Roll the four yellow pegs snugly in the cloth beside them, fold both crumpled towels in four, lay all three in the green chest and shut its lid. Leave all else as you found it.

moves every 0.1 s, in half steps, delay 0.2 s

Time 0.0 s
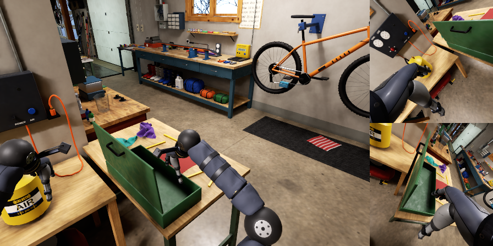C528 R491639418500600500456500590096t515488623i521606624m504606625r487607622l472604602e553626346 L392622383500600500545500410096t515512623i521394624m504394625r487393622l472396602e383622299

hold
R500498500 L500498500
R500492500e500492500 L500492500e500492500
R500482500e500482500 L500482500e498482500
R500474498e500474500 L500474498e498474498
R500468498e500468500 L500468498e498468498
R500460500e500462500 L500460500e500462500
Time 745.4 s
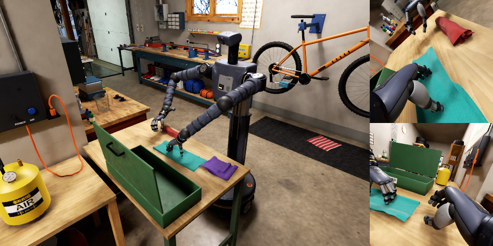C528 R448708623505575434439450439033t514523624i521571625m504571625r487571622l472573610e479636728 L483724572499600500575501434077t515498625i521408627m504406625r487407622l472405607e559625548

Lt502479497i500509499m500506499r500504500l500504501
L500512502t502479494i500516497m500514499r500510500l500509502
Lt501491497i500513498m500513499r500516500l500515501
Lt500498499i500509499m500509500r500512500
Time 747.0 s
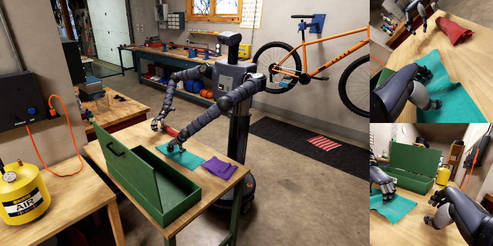C528 R448708623505575434439450439033t514523624i521571625m504571625r487571622l472573610e479636728 L483724572499600501575501434063t514495624i521416625m504417625r487418621l473417610e559625548

Lt501498500i500501500m500500501r500502500l500501500
Lt501488500i500506500m500503500r500505500l500504500
Lt501477498i500511499m500506499
Lt502470496i500515498m500508499l500503500
Lt502477496i500512498m500508499r500505500l500505500
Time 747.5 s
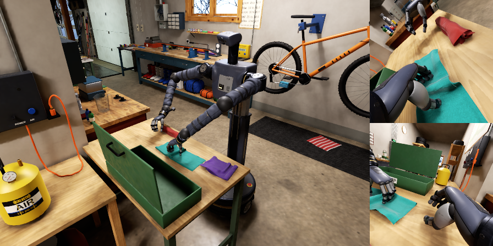C528 R448708623505575434439450439033t514523624i521571625m504571625r487571622l472573610e479636728 L483724572499600501575501434057t515491624i521419625m504419625r487421621l473419610e559625548

Lt501489498i500509499m500507500r500508500l500508500
Lt500501501i500505500m500506500r500509500l500509500
L506512497t499506503r500507500l500507500
Lt499506502i500501501m500502501r500506500l500505500
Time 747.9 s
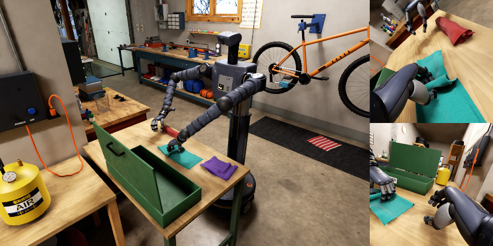C528 R448708623505575434438450439033t514523624i521571625m504571625r487571622l472573610e479636728 L483725573499600501575502433020t516466621i521432624m504430624r487430621l472428610e559626548

Lt499506502l500504500
L504514498t499507502m500501501r500503500
Lr500502500l500502500
Lm500501501r500502500l500502500
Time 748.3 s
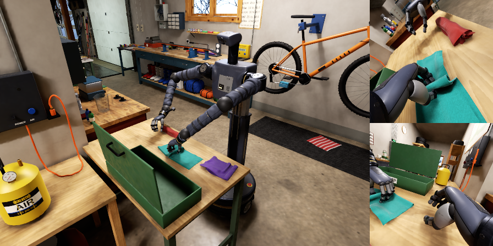C528 R448708623505575434439450439033t514523624i521571625m504571625r487571622l472573610e479636728 L483725573498600501575502434022t516469623i521433624m504432624r487436621l472434610e559626548

hold
Li500500501
Lt499506502
L506514497t500499500i500503500m500503500r500501500l500501500
L506512497t501489497i500508498m500506499
Lt502479493i500514496m500509498r500502500l500502500
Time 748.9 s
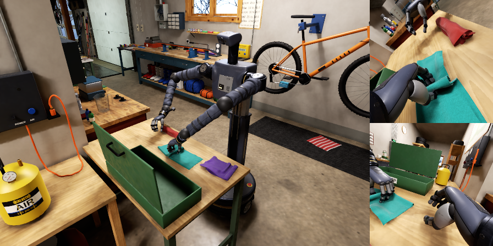C528 R448708623505575434439450439033t514523624i521571625m504571625r487571622l472573610e479636728 L483724573498600501575502434022t515470623i521433625m504433625r487438621l472436610e559626548

Lr500502500
Lt501486495i499509498m500505499r500503500l500503500
Lt501488495i499509498m500504499r500503500l500503500
L504510498t501487495i499510497m500505499r500503500l500503500
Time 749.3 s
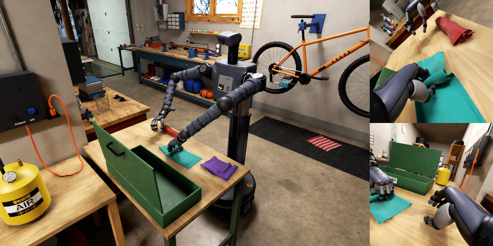C528 R448708623505575434439450439033t514523624i521571625m504571625r487571622l472573610e479636728 L483725573499600501575502434001t516457620i521442623m504441623r487441621l472439610e559626548

L504512498t502488495i500510497r500503500l500503500
Lt501490496i500509497r500503500l500503500
Lt501493497i500508498m500504499r500503500
Lt501486495i499511497m500505499
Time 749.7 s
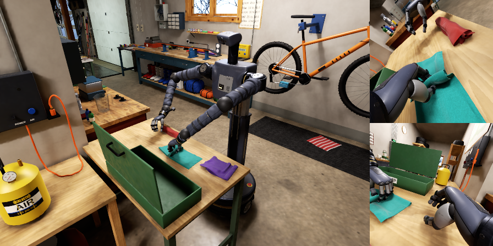C528 R448708623505575434439450439033t514523624i521571625m504571625r487571622l472573610e479636728 L483725573499600501575502434000t516457621i521442624m504442624r487444621l472442610e559626548

Lt502484493i499512496m500506498l500501500
Lt502483493i499512496r500501500
Li500513496m501506498r500502500l500502500
L502512498t502483492
Lt502482492i500514495m501507498
L504512500r500502500l500501500
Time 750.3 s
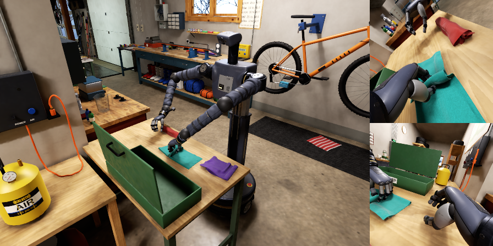C528 R448708623505575434439450439033t514523624i521571625m504571625r487571622l472573610e479636728 L483725573499600501575502434000t516458621i521442625m504443624r487446622l472444610e559626548

Lt502481492
Li498514495m500507497l500501500
hold
Lt502480491m500508497
L504512498t502480491i500515494r501501500l500501500
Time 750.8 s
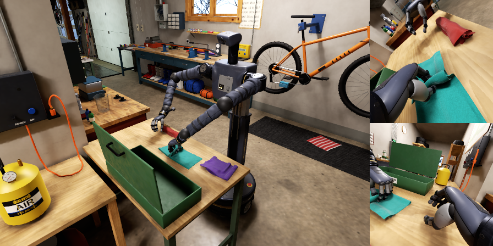C528 R448708623505575434439450439033t514523624i521571625m504571625r487571622l472573610e479636728 L483724573499600501575502433000t516458622i520443625m505444625r487448622l472446610e559625548

hold
Lr500502500
hold
L502502500500500500500
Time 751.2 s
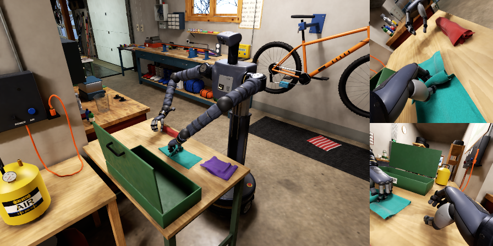C528 R448708623505575434439450439033t514523624i521571625m504571625r487571622l472573610e479636728 L483724572499600501575502434000t517458622i522443625m504444625r488449622l472447610e559625548

L502504500500502498500
L502500498l500501500
L504490500i498515494e505496491
L502482500m500508496
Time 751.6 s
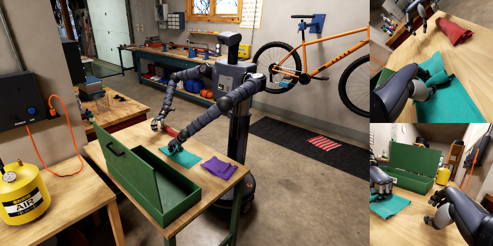C528 R448708622505575434438450439033t514523624i521571625m504571625r487571622l472573610e479636728 L483724572499600501574501433000t517458622i522443625m504444625r487449622l472447610e559625548

L500474498500502502500
L500470498t502479491i499516494
L502472500e509486487
L500472500
